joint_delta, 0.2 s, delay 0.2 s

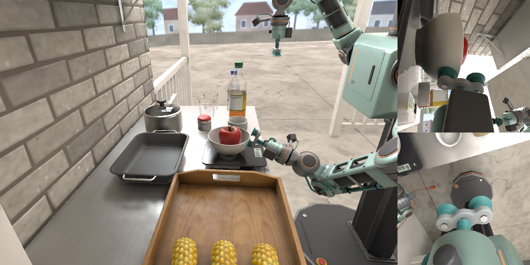R joints 146 4 66 91 70 -55 -5, 457 -17 319, 0 0 -100, 0 -100 0, 40. L joints 66 56 56 112 -77 12 -37, 562 255 92, 89 -34 30, -28 11 95, 0. Torso joints 690. Camera 630 982 467, 13 -89 -44, -99 -13 -4

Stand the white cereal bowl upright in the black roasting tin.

R500501501501500501501500 L474490527480484476497500
